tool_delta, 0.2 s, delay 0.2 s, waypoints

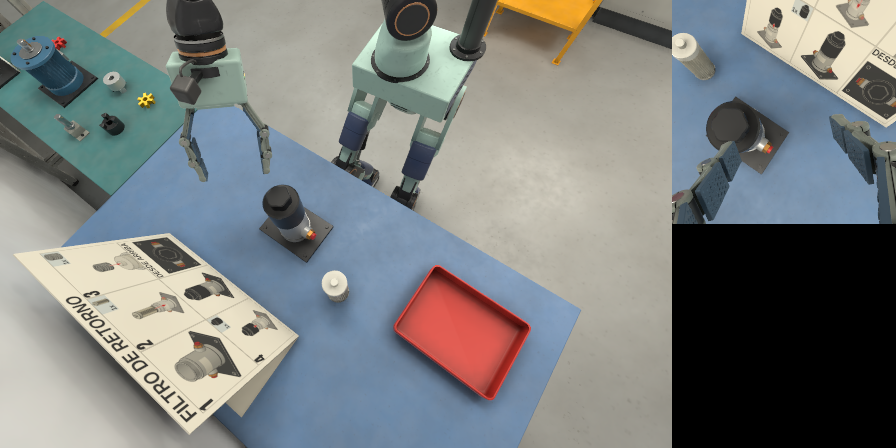R -218 471 290, -7 90 -43, -96 -17 -20, 96. Camera 721, -7 93 35, 100 8 0

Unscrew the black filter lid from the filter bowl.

R528465506513468502500
